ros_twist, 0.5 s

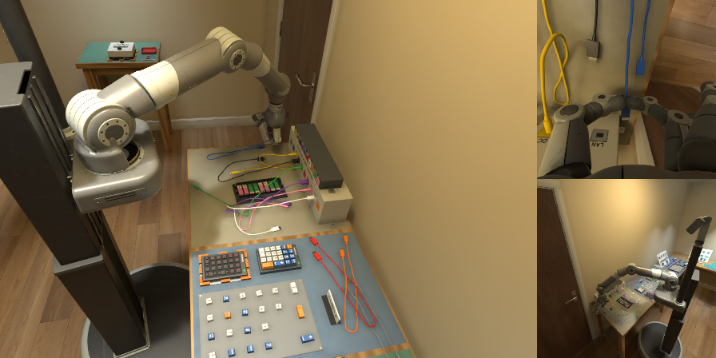R 678 345 857, 1 4 -100, 7 100 4, 0, tips 0 -13 158, 30 120 161, 0 9 160, -30 118 162. Base. Camera 149 -727 1716, 33 66 -68, 92 -39 7

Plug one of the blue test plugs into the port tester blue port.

twist: {linear: {x: -0.094, y: -0.073, z: 0.097}, angular: {x: 0.01, y: -0.01, z: -0.19}}
gripper: {position: 0.000}
thumb: {thumb_x: 0.000, thumb_y: 0.000, thumb_z: 0.000}
index: {index_x: 0.000, index_y: -0.002, index_z: 0.003}
middle: {middle_x: 0.000, middle_y: 0.000, middle_z: 0.000}
ring: {ring_x: 0.000, ring_y: 0.000, ring_z: 0.000}
cmd_vel: {linear: {x: 0.000, y: 0.000}, angular: {z: 0.000}}
